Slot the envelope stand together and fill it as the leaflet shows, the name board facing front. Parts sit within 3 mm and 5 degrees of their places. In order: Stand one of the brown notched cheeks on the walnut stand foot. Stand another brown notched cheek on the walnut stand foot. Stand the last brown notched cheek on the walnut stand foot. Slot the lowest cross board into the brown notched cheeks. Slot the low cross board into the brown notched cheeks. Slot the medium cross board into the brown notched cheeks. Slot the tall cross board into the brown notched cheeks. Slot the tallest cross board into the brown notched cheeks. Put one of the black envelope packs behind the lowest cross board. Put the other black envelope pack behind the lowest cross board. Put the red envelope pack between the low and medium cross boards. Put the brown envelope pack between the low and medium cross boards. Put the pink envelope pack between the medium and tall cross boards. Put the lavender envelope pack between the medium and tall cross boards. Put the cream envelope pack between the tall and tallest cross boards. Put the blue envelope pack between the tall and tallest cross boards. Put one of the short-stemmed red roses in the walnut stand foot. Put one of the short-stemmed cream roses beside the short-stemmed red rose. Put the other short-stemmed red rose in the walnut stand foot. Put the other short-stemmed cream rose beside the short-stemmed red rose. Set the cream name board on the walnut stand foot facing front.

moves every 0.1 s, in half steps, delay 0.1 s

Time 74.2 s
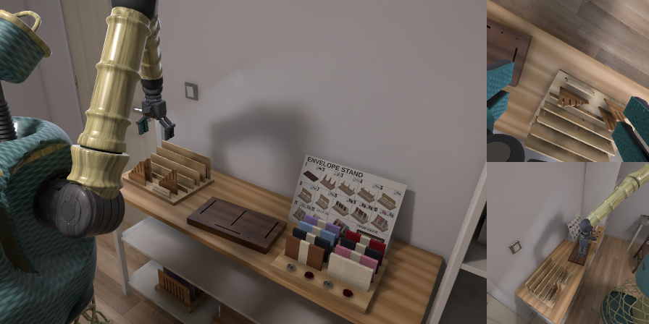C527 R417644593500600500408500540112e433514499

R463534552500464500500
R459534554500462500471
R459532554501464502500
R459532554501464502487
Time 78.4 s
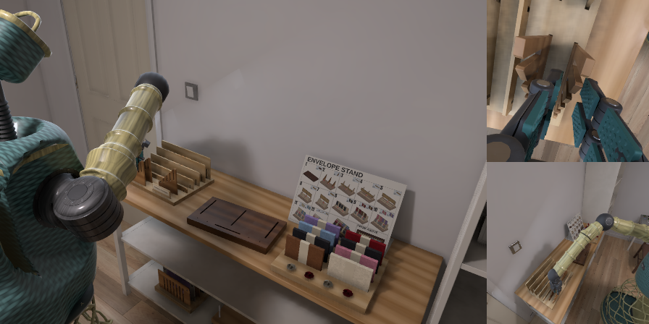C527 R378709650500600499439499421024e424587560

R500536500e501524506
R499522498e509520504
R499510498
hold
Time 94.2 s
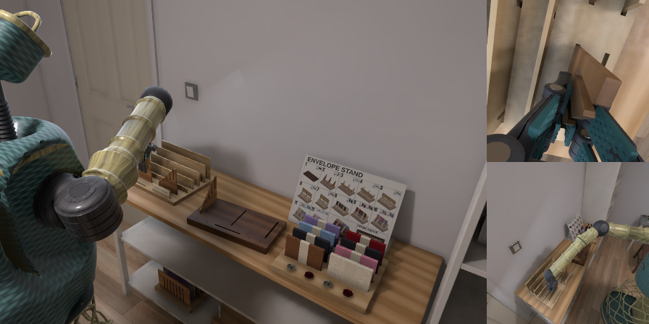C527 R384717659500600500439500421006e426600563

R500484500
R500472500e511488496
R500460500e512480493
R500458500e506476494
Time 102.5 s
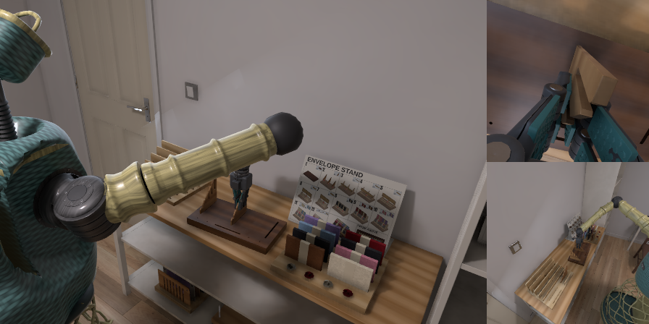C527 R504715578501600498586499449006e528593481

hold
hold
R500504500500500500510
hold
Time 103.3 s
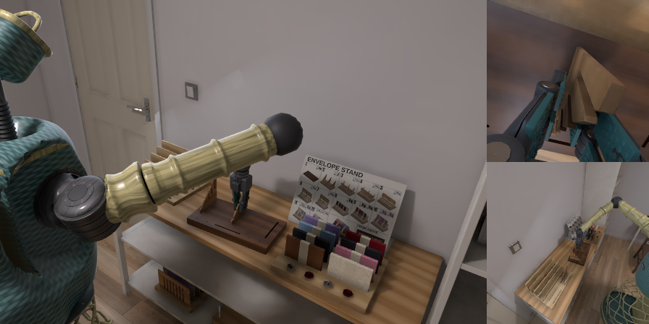C527 R504717578501600498586498450016e528593482

hold
hold
R500482500
R500460500e502486483
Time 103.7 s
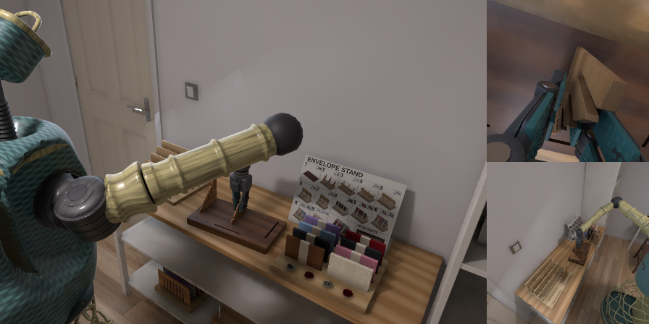C527 R504716578501600498586498450016e528593482

R498430501e502472474
R498406501e499460469
R498392501e496456468
R496392502e494456469
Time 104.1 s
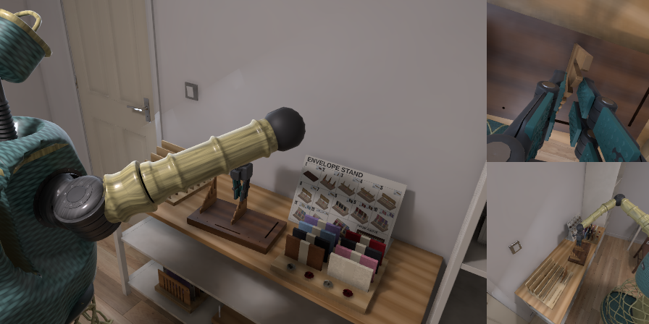C527 R504700578501600499586499449016e528588477

R489392506500504500500e490454478
R478400514500512500500e485454493
R457428526500524500500e475458521
R441458537497534499500e469466544
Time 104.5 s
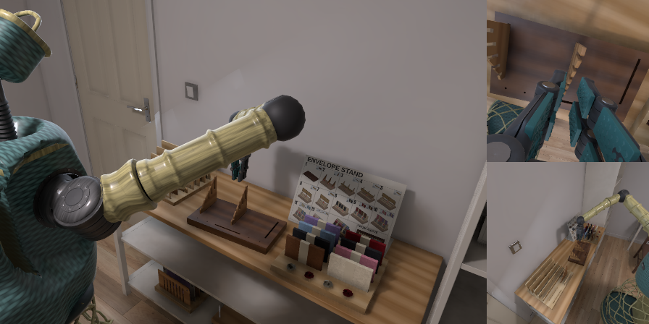C527 R501678580501600500583499444016e526578472

R432484542497538499500
R433496544500538500503
R433502541501538502500
R431502540501538502500e465484558
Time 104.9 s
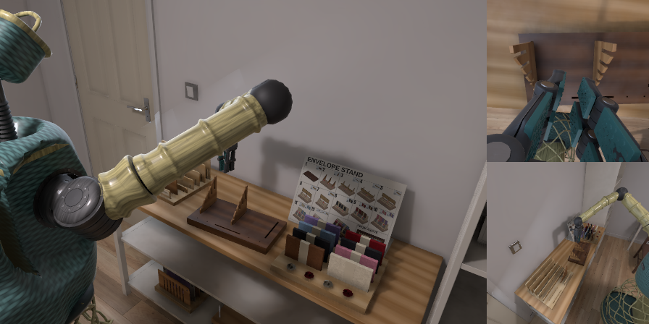C527 R487675589501600499564498423019e519571483

R432502542502538499500e463486557
R432504542502538499500e461486558
R431504540501538502500
R431502540501538502500
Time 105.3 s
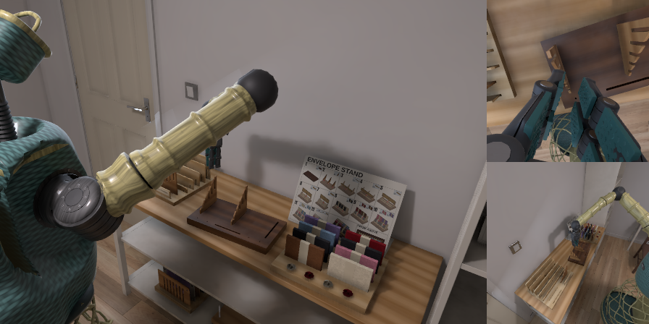C527 R473676598501600499540498408019e511568495

R433502541500538500500
R433502541500536500503e452488554
R432502542503536501500e453492551
R433502541503538501500e450490550
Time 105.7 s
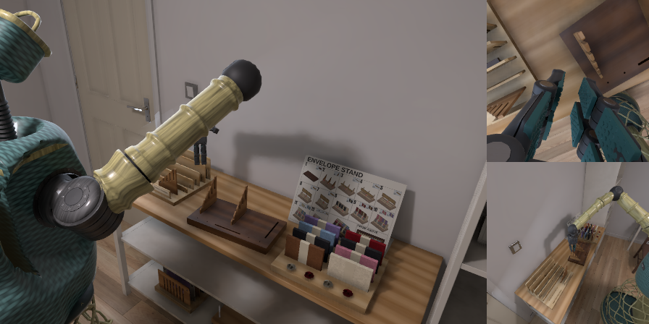C527 R458677607500600498513498401022e500564508

R433500539500538500500e445490550
R431502540500538500500e444492551
R432504542502538499500e442492548
R433502541503538501500
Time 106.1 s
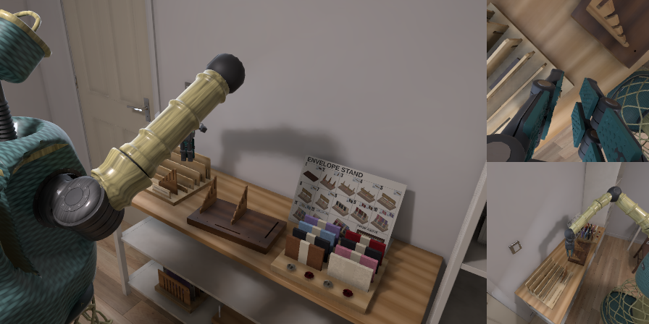C527 R444677616500600499484499401022e489563519

R433502541501538502500
R433502539500538500500
R431508540500536500500
R435516540502536499500e442508543
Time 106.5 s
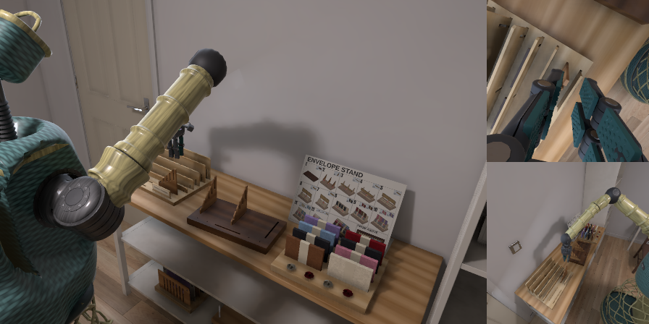C527 R429678625500600499456499410022e475561529

R449536532503530501500e454520541
R466552521501520502500e465526535
R482548510500510500500e481524524
R492532502
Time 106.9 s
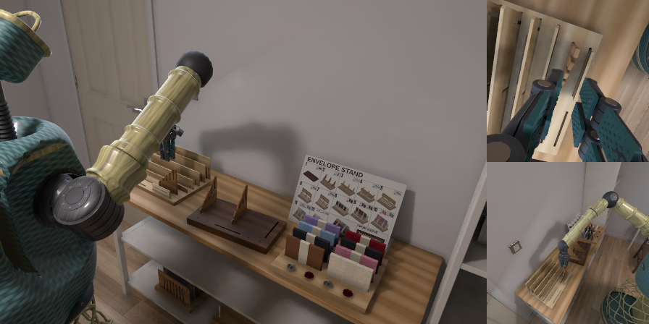C527 R420686631500600499440499420022e464565538

R497516499
hold
hold
hold
Re486488499
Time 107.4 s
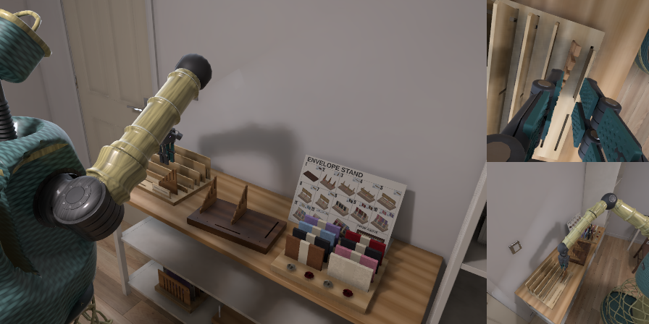C527 R419689631500600499439500420022e463567541

Re459470500
Re439458501
Re431458503
R502500499e428460503
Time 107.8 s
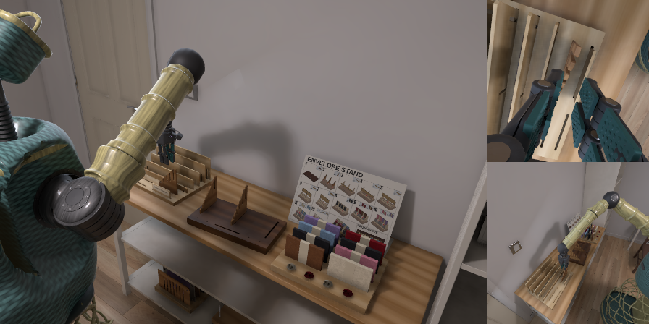C527 R419689631500600500440500420022e455562541

Re428466503
Re428472503
Re428476503
R500498500e428480503
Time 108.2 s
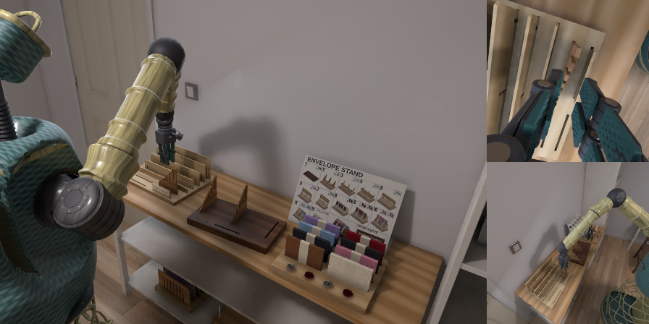C527 R419689631500600500440500420022e440555542

Re428484503
Re436488503
R500500500
hold
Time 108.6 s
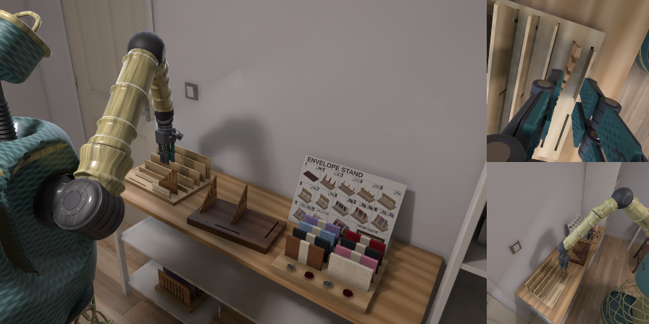C527 R419689631500600500440499420022e426551542

hold
hold
hold
R498512501
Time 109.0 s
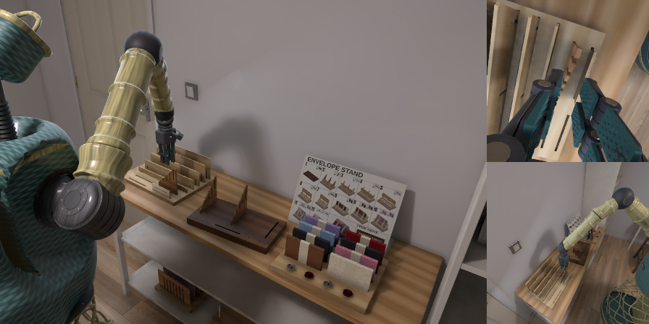C527 R419689631500600500440500420022e425551542

R498530501
R498550501500502500500e515530519
R497566499e521540522
R500572500e513544525
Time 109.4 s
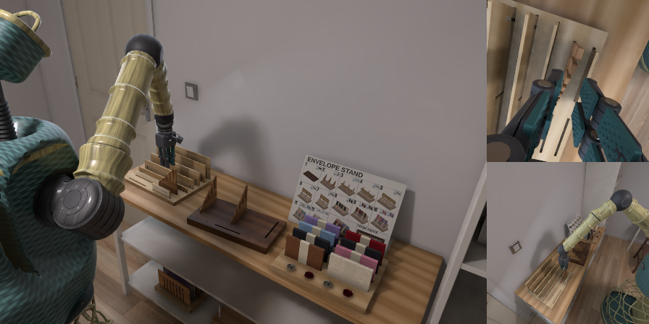C527 R419695631500600499439499421022e426555545

R500572500
R497564499
R497556499
R499540498
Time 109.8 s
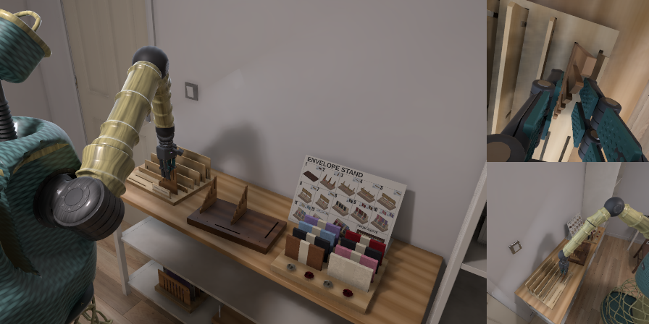C527 R419710631500600499439499421022e427565550

R499526498
R500512500
hold
hold
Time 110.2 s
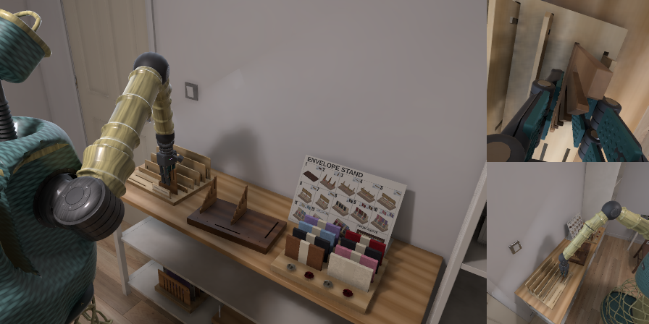C527 R419717631500600499439500421022e427569553

R502498499500500500478
hold
hold
hold
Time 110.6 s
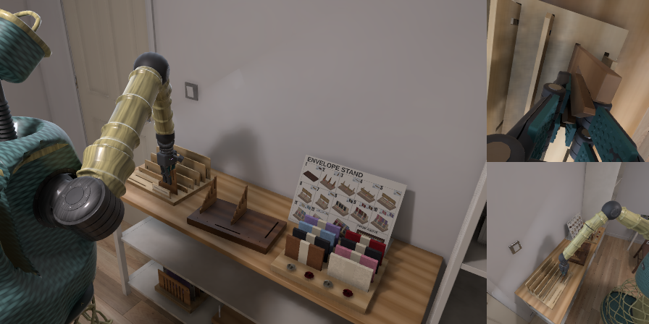C527 R419717631500600500439500421006e427569553

hold
R499490498
R499478498
R500464500
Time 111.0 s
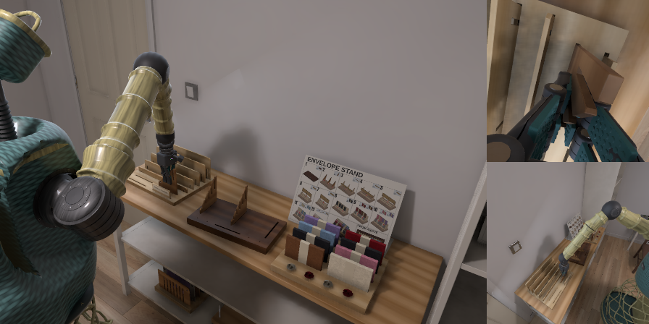C527 R419716631500600500439500421006e427569552

R498456501
R498460501
R499472498
R499486498
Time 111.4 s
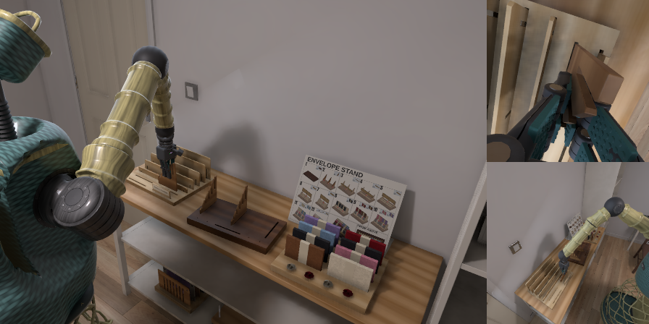C527 R419708631500600500439500421006e427563550

R500496500
hold
hold
hold
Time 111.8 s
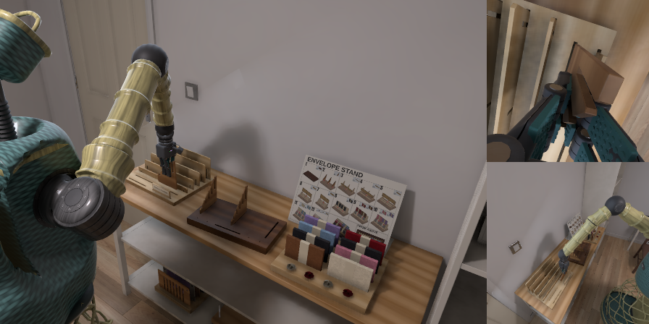C527 R419706631500600499439500421006e428562549

hold
R500482500
R500462500
R500432500
R501410497
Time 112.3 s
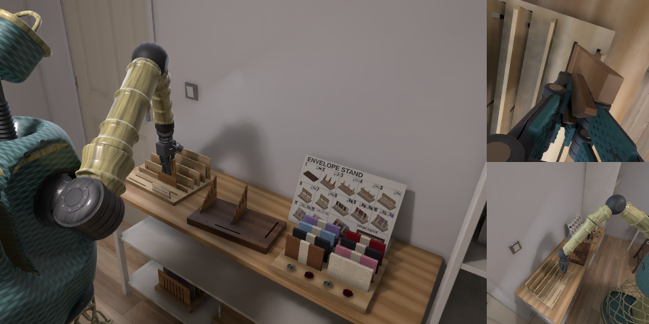C527 R419703631500600500439500421006e428560547

R508398493500496500500
R518402488500492500500
R545422473498482501500
R571448459498472501500
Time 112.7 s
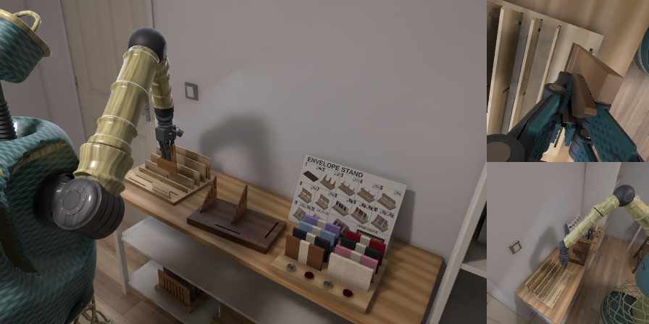C527 R421682630500600501441501419006e429547539

R586474449498466501500
R593488445498464501500
R591494446498462501500
R591494446498462501500
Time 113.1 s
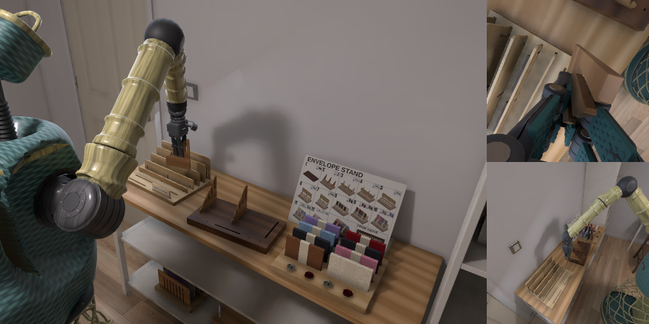C527 R438675619499600500462500408006e446540528

R591496446497464499500
R590494444497464499500
R590494444500464500500
R592494443500464500500
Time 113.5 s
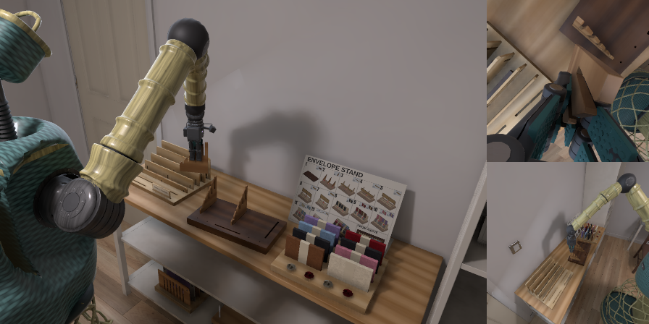C527 R457674608499600499489499401006e465539517

R593494445497464499500
R591494446497462499500
R589494447498462501500
R590494444498464501500
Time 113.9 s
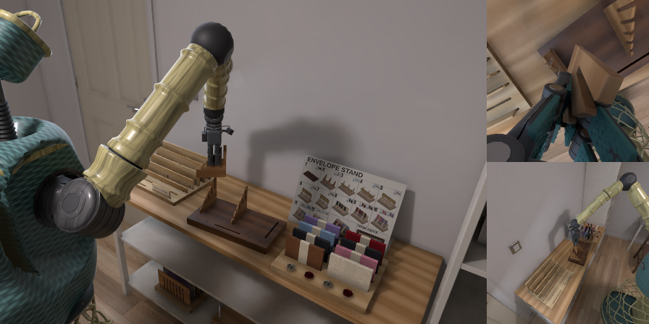C527 R477673595499600498517498401006e482540503

R590494444500464500500
R591492446499464498500
R591492446497464499500
R591492446497462499500
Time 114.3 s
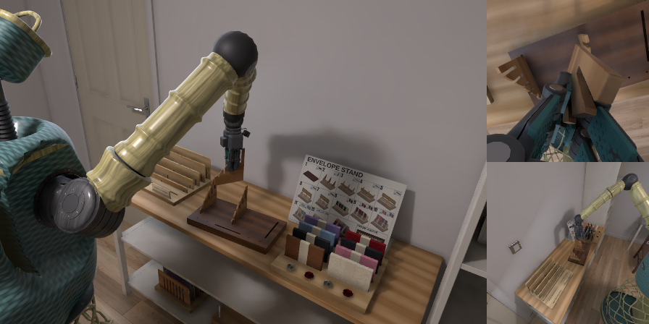C527 R497672583499600498543498410006e497544488

R591494446500462500500
R591494446500464500500
R590494444497464499500
R588496445497464499500
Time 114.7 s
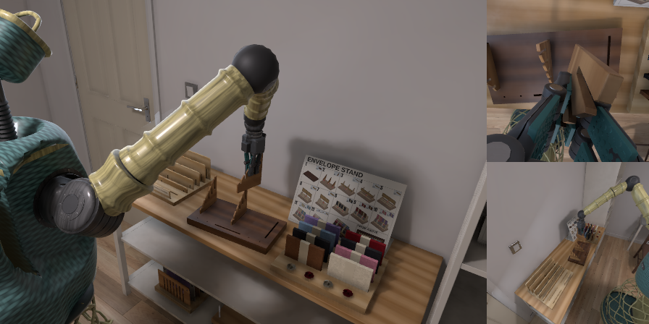C527 R517671571499600497567498425006e509549472

R582506450497466499500
R574522455499470498500
R552542469500478500500
R530558484500488500500
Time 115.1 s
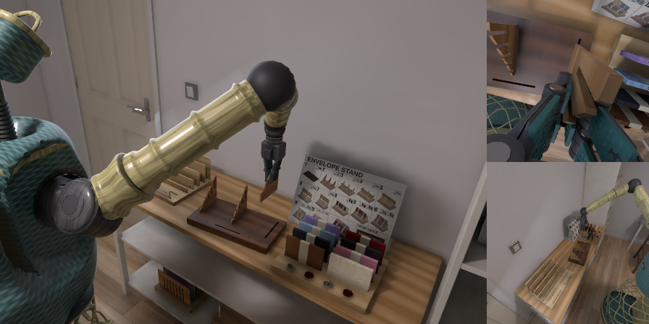C527 R535673560500600496583498445006e518556460

R512566493e517534514
R502568499499498498500e515532519
R497568499
R497568499
